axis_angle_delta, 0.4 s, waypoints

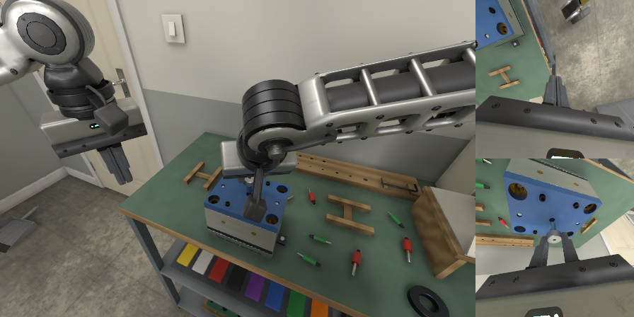R 422 49 179, 50 15 -85, -30 95 -1, 26. L 336 259 221, 1 0 -100, -71 70 -1, 0. Base. Head 11 36. Camera 126 17 445, 79 15 -59, 19 -98 0

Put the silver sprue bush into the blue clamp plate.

right position: 0.0 0.0 -0.2; rotation: 0.55 0.60 0.59 0.6; gripper: 0.0
left position: 0.0 0.0 0.0; gripper: 0.5
base: 0.0 0.0 0.0
head: -0.1 0.0
